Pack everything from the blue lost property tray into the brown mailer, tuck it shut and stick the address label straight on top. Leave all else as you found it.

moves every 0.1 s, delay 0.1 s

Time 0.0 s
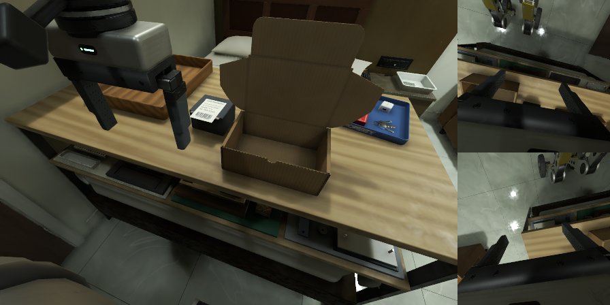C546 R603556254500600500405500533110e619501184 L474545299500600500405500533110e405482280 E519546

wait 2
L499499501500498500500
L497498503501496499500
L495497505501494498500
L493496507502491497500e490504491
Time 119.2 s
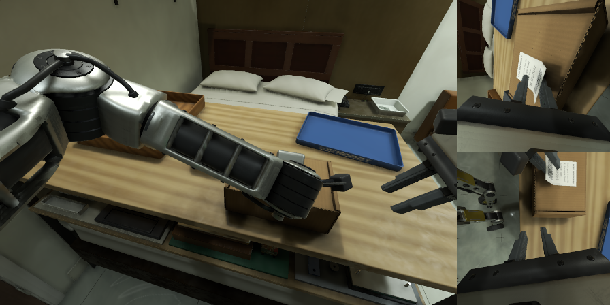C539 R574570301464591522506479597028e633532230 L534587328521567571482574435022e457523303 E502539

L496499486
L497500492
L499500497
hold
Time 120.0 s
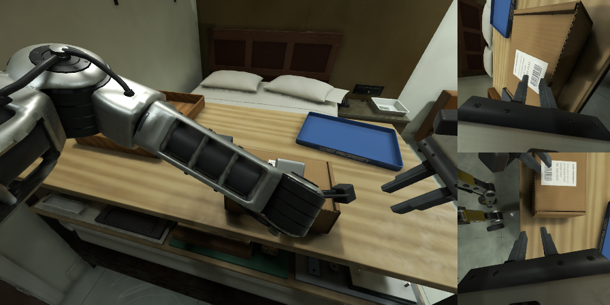C539 R574570301464591522506479597028e633532230 L533586323520567571484574435024e457523303 E502539

L500500506485465475500
L500500506485465475500
L501500505485464474500
L502500505486464474505
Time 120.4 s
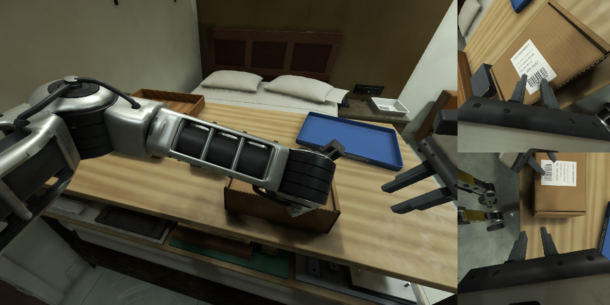C539 R574570301464591522506479597028e633532230 L533586326512576564545553428027e456531303 E502539

L502500505486465475500
L502501505486466475500
L502505504487470478500
L502510503490475482500
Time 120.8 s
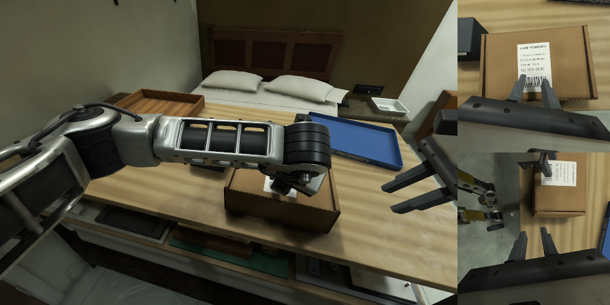C539 R574570301464591522506479597028e633532230 L534587327512585552589515456032e456541303 E502539

L501514502494486489500
L500514501498495496500
L500510500
hold
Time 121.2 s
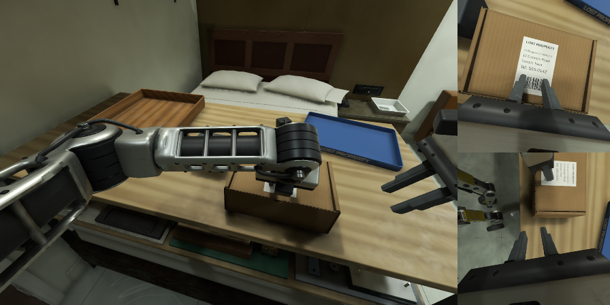C539 R574570301464591522506478597028e633532230 L534591328514586549596499473032e454547303 E502539

L500502500
L501495502
L505494517
L509496531
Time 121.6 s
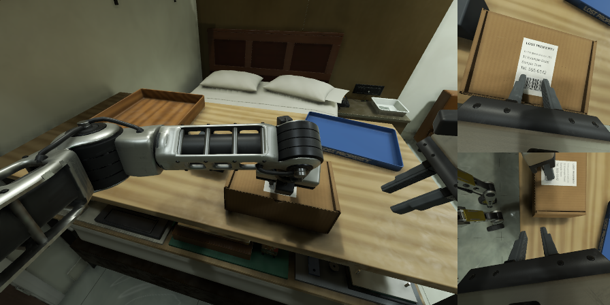C539 R574571301464591522506479597028e633532230 L535589329514587548596500473032e455546302 E502539

L507505525
L504510509
L501509500
L500509500
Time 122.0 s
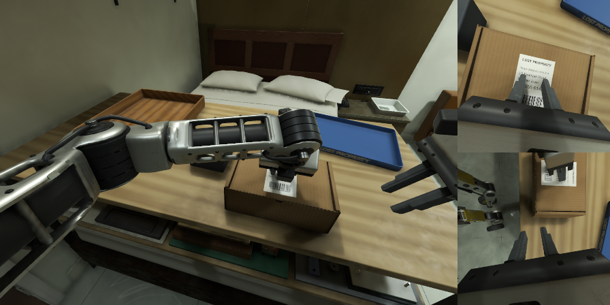C539 R574570301464591522506478597028e633532230 L537590338514586549596500473032e458546303 E502539

L500503500
R501501501 L501496503
L505494518
L509496531
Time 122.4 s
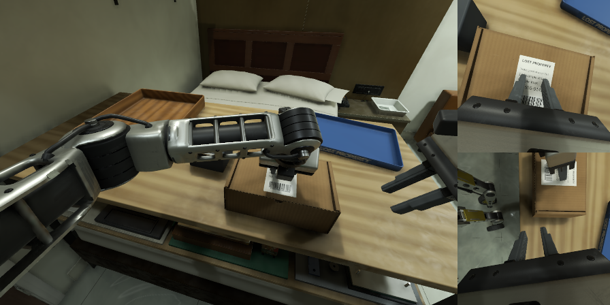C539 R574571301464591522506479597028e633532230 L537589339514587548596500473032e458545302 E502539

L507505523
L503511508
L501510500
hold
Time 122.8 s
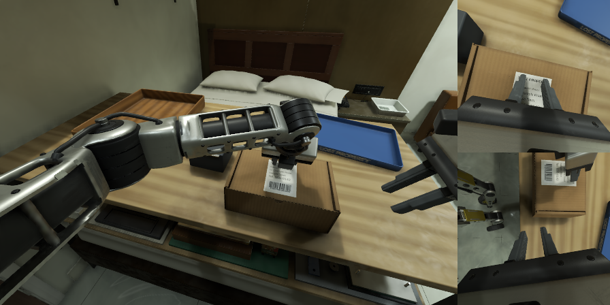C539 R574570301464591522506478597028e633532230 L540590347514586549596500473032e462545302 E502539

L500503500
L500497500
L500495500
hold
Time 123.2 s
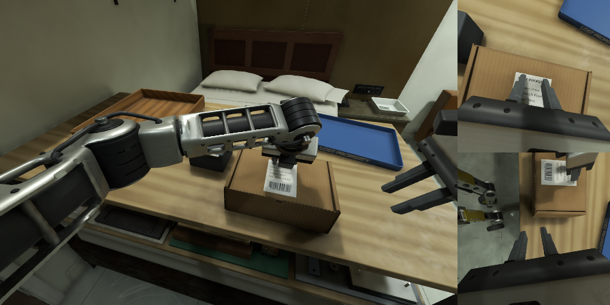C539 R574571301464591522506479598028e633532229 L539589346514587548596500473032e462544302 E502539

hold
hold
L494482498500500500505
L485464495500500500516
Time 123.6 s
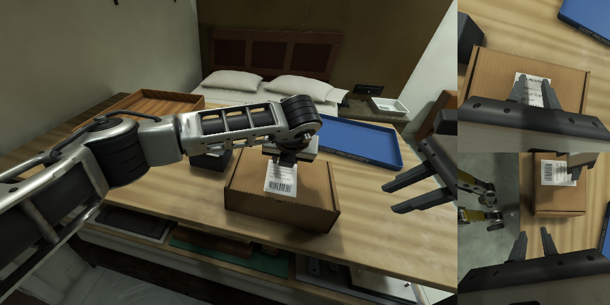C539 R574570301464591522506479597028e633532230 L539588346514587548596500473033e462544302 E502539

L472461491
L461469487500500500511
L456472485
L455472485500500501511
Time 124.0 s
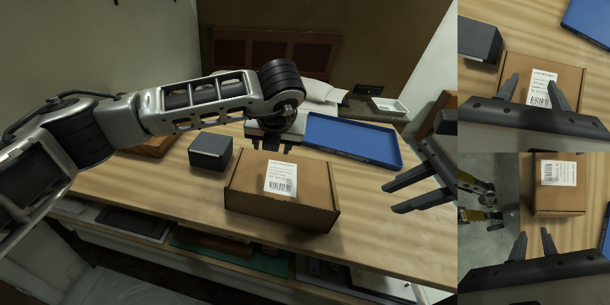C539 R574571301464591522506479597028e633532230 L526573342514586548596500472059e451538304 E502539

L455473485
L458475486
L474484491
L490495497
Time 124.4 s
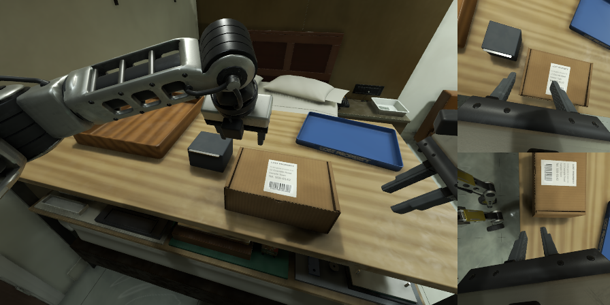C539 R574570301464591522506479597028e633532230 L509562336514586549596500472070e433533303 E502539

hold
hold
hold
hold
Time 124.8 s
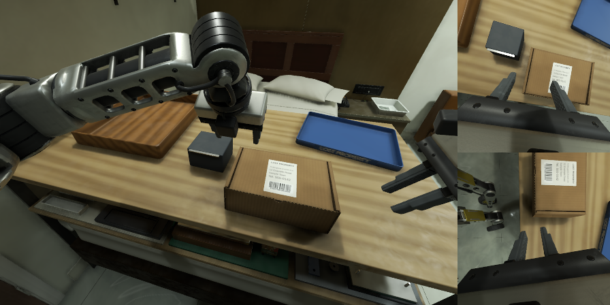C539 R574571301464591522506479597028e633532230 L508561336514586548596500472070e431533302 E502539

hold
hold
hold
hold
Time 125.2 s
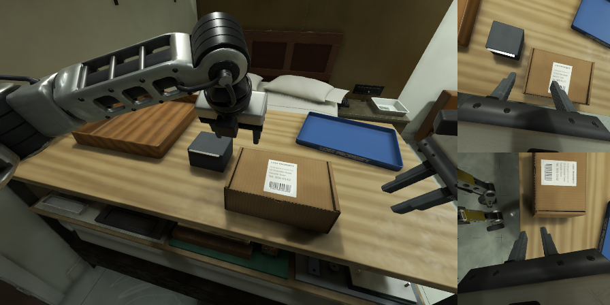C539 R574571301464591522506479597028e633532230 L508561336513587548596500472070e431533302 E502539

hold
hold
hold
hold
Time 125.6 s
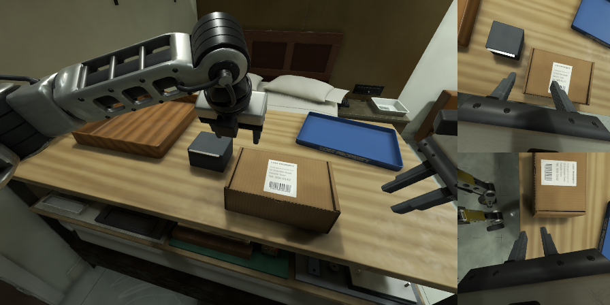C539 R574571301464591522506479597028e633532230 L508561336513587548596500472070e431533302 E502539

done
